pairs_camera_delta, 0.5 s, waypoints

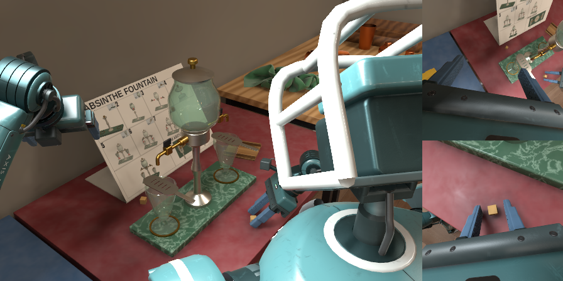R 114 200 1018, -63 67 38, -2 -51 86, 40. L -269 -8 711, -9 32 94, 99 -11 13, 102. Base. Camera 709, -1 -86 -51

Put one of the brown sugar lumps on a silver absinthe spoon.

R: position x=+0 y=+0 z=+0 grip=-40 | L: position x=+0 y=+0 z=+0 | base forward=+0 left=+0 turn_left=+0.0
